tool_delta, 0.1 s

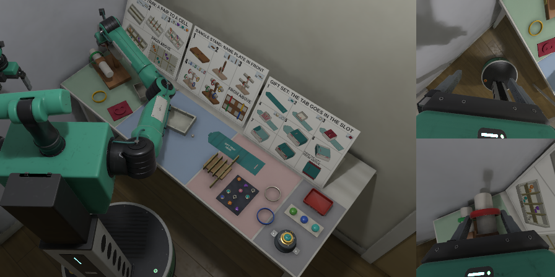R -499 1287 1376, -34 82 47, 82 0 58, 69. L -778 1159 980, 0 100 0, 100 0 -2, 110. Base. Camera 1456, -1 85 53, 100 1 0

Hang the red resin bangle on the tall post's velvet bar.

R501501500500500500491 L500500500500500500500 B500500500
